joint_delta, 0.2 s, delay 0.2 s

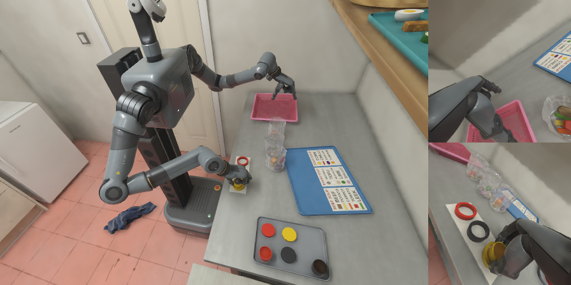R joints -20 45 -29 135 14 -56 21, 389 -183 38, 1 0 -100, 91 42 0, 35, tips 17 20 123, 26 72 125, 6 72 124, -13 41 59. L joints 13 36 -10 119 20 -88 36, 566 297 188, 0 0 -100, -98 -18 0, 69, tips 17 13 122, 29 -101 125, 6 -44 75, -13 -40 66. Torso joints 699. Base. Camera 503 -676 780, -27 67 -69, 96 25 -13

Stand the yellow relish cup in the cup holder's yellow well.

R500500500500500500500509t500495500i500506500m500505500r500500500 L500500500500500500500501t500500500i500496499m500500500r500500500
